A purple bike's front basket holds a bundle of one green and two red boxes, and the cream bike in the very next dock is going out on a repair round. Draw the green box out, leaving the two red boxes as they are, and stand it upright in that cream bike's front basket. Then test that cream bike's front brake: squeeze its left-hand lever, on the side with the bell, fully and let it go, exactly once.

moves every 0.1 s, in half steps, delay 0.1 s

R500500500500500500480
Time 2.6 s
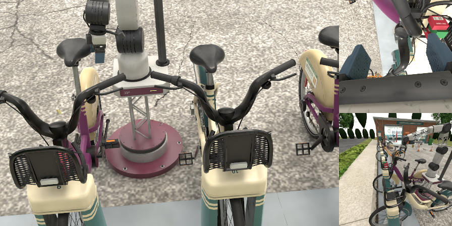C539 R410750661484598490530495405094e426663818

R493502493496506497500
R485504483489512492500
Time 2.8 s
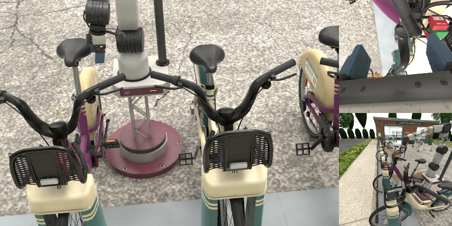C539 R409750661484598489530495405094e426663818

R474508468480524486500
R464512454473534481500
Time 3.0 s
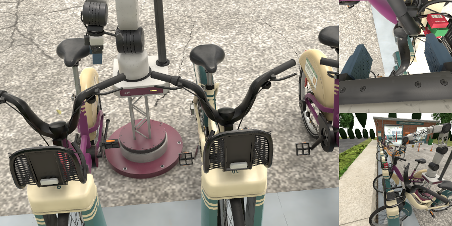C539 R406751657488598484520486403075e426663816

R454516442468542477500
R447516437465548473500
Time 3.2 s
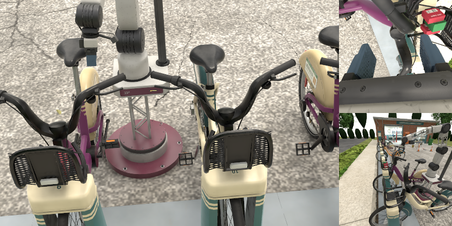C539 R403752653492597477508477403074e425663815

R442516434463552470500
R440518431465554471500
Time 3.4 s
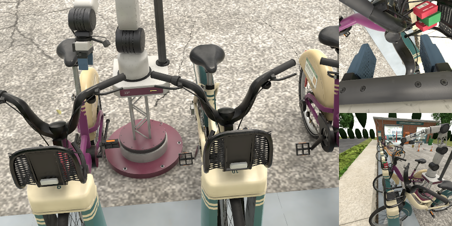C539 R397753646497594465488465407074e424664813

R439518427469554470500
R437516427472556466500
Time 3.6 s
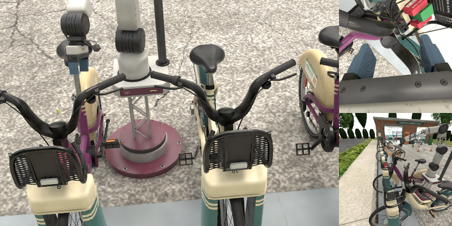C539 R389756636499588452460456420074e422665806

R433516426477556463500
R431518426483556462500
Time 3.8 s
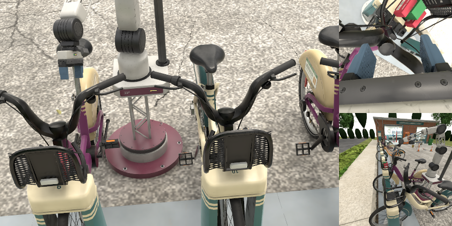C539 R384757631500584446444455431074e421666803

R429520425489556461500
R431524426496556458500
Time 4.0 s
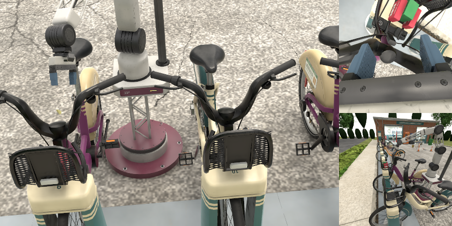C539 R374759620500581441421464451074e416669792

R431534427500554457500
R434544428502552460500
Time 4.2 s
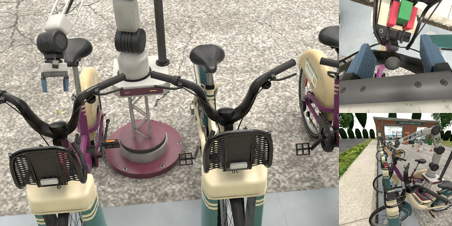C539 R367762613501581441408478468074e412671783

R444564440504544466500
R460588456503532474500
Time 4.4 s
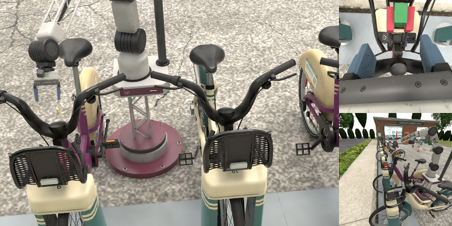C539 R360769606502582442402491485074e407675774

R477604471501520482500
R487610483502510492500
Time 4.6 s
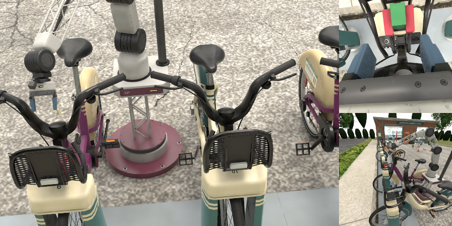C539 R358780602503582443400499493074e404678767

R494602491500504498500
R499594496
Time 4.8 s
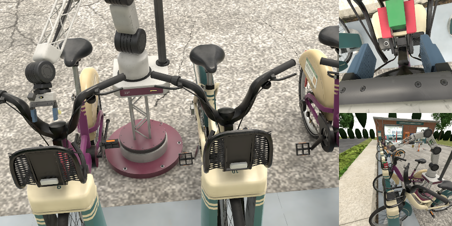C539 R357791601503582443400500495074e403681762

R500574498
R500554498
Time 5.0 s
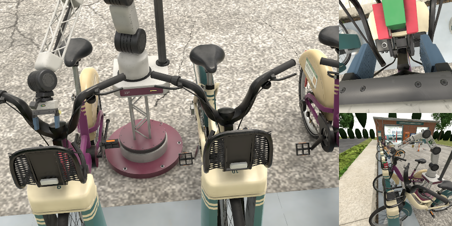C539 R357798601503582443400500495074e402683760

R500528498
hold
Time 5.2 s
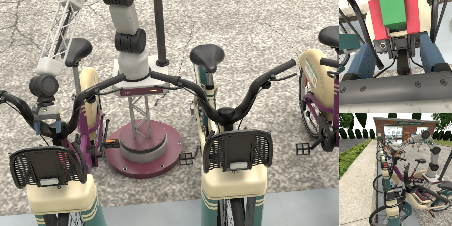C539 R357803601503582443400500495074e401685757

hold
R500500500
R500506488498500500500
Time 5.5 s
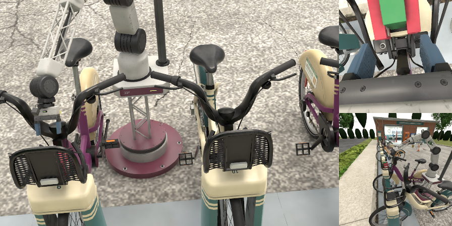C539 R357804601503582443400500495074e401685757

R503512474496500499500
R504522458492500498500
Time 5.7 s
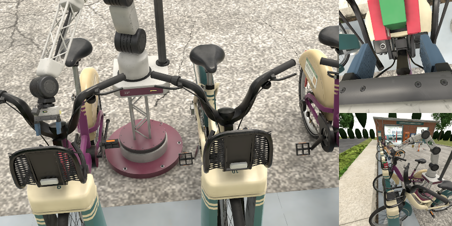C539 R357804600503582442400500495074e401685757

R503526443490500500500
R505534434490500500500
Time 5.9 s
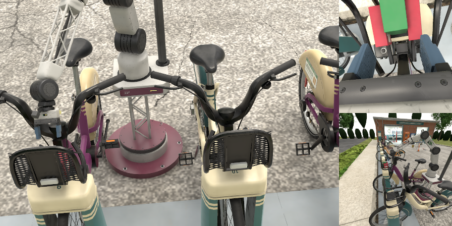C539 R357807594503580440400500495074e400690751

R505532430488500500500
R506536438490500500500
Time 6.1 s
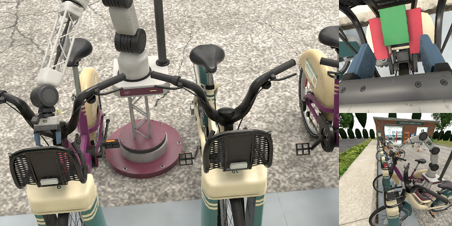C539 R358809588503578437400500495074e399692748

R504532450
R503526466496502499500
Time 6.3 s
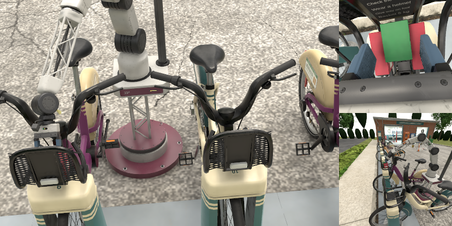C539 R358813581503575434400500495074e398696742

R500520478
R500510490
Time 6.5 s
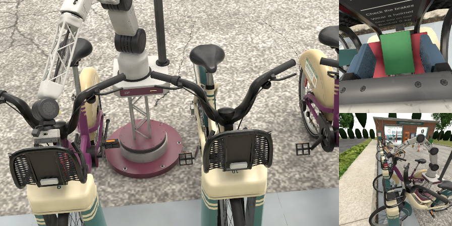C539 R358817577503574433400500495074e398700738

hold
hold
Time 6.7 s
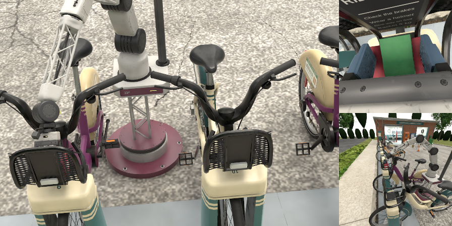C539 R358818576503574433400500496074e398700737

hold
R500500500500498500472
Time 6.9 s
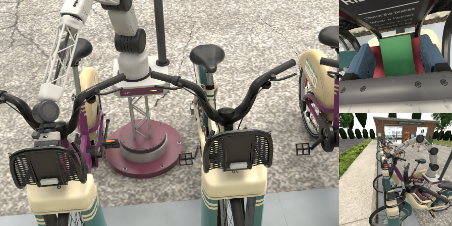C539 R359818576503574433400500496074e398700737

hold
R500500500500500500500
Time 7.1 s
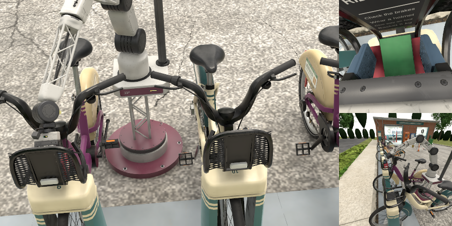C539 R359818576504574433400500495074e397700737

hold
hold
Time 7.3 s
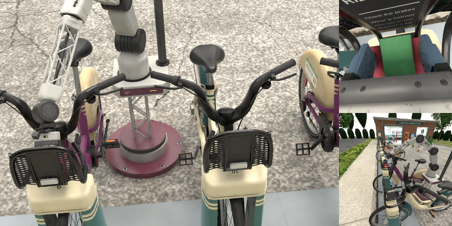C539 R359818576503574433400500495070e398700737

hold
hold
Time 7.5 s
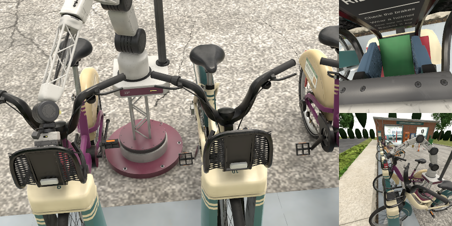C539 R359817576503574433400500495050e398700737

R500500500500500500494
R500498500
R500488500
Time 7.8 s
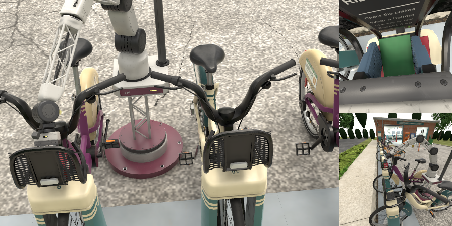C539 R359818576503574433400500495050e398700737

R500472500
R500452500
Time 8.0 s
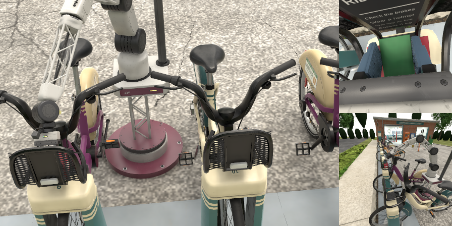C539 R359816576503574433400500495050e398699738

R500440500
R500436500
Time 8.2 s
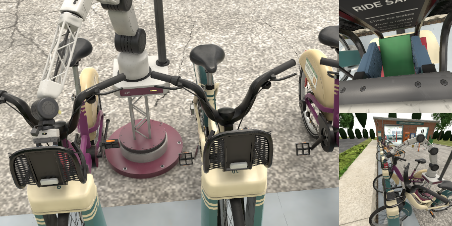C539 R359812576503574433400500495050e398698739

R500442500
R500446500
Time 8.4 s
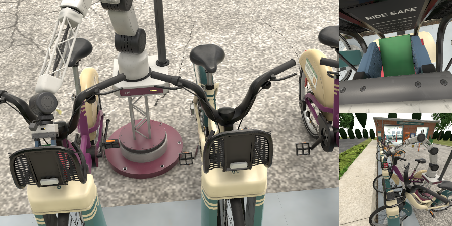C539 R359805576503574433400500495050e399695741

R500450500
R500454500
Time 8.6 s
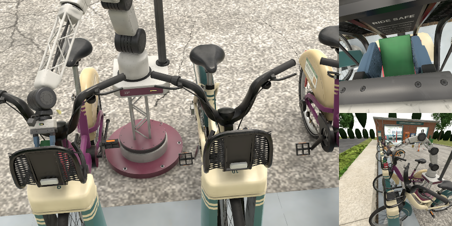C539 R359798576503574433400500495050e400692744

R500452500
R500454500
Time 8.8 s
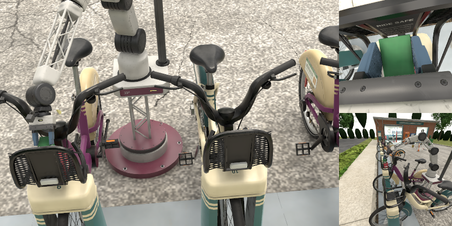C539 R359795576503574433400500495050e400692745

R500462500
R500472500
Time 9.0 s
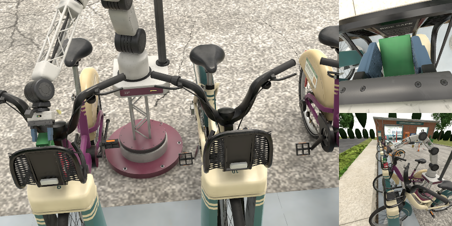C539 R359789576503574433400500495050e400690746

R500478500
hold
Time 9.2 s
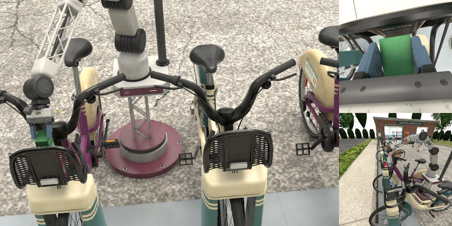C539 R359786576503574433400500495050e401689747

hold
hold
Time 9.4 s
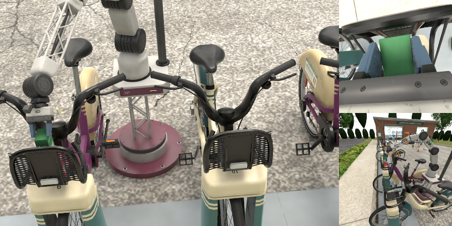C539 R359785576503574433400500495050e401689748

hold
hold
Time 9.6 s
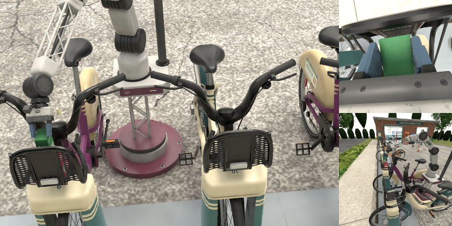C539 R359785576503574433400500495050e401689748

hold
hold
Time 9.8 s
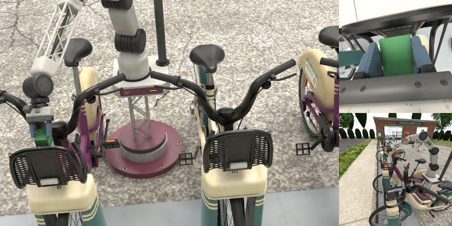C539 R359785576503574433400500495050e401689748

hold
hold
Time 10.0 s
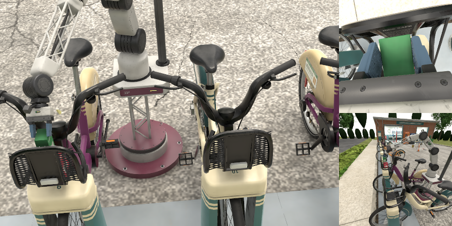C539 R359785576503574433400500495050e401689748

R499482504
R502462509
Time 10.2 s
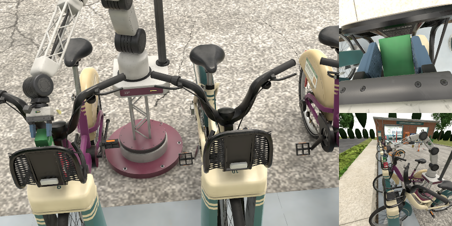C539 R359785576503574433400500495050e401689748

R513438517
R529430520
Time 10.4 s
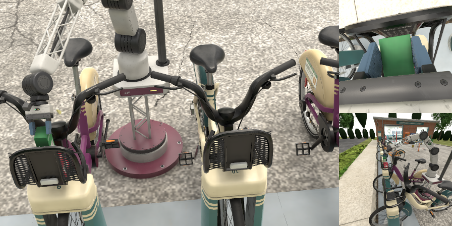C539 R359781577503574433400500495050e401688750

R557430521
R584448518
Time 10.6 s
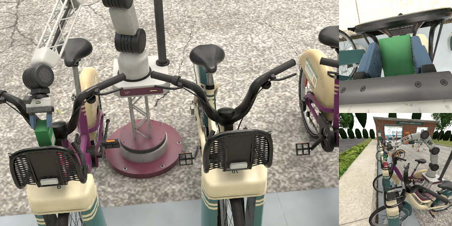C539 R362773579503574433400500495050e403685754

R601468513
R608486509
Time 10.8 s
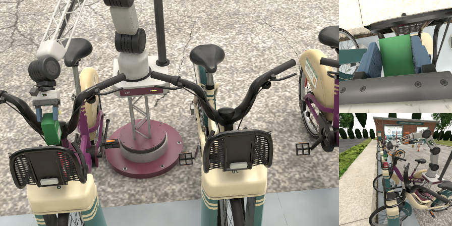C539 R370768581503574433400500495050e408681758

R611500507
R611500505
